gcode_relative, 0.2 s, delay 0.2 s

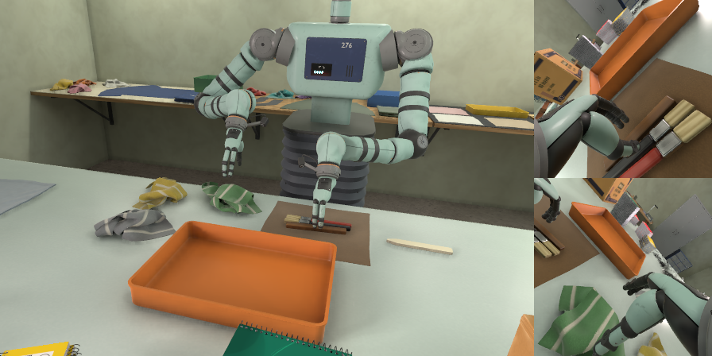R 373 -241 117, 0 -1 -100, 100 0 0, 81, tips 13 -10 103, 18 89 104, 3 90 105. L 456 21 31, 0 -1 -100, -100 -5 0, 31, tips 13 -18 104, 18 -62 105, 4 -61 106. Base. Camera 1283 77 470, -90 -22 -37, -25 97 3

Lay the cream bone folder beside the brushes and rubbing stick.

T2 G91 G1 X-0.1 Y0.3 Z8.4 A0.0 B0.0 C0.0 S40.5
T2 M100 (thumb) 0.0 1.2 0.0
T2 M100 (index) 0.0 -1.4 0.0
T2 M100 (middle) 0.0 -1.4 0.0
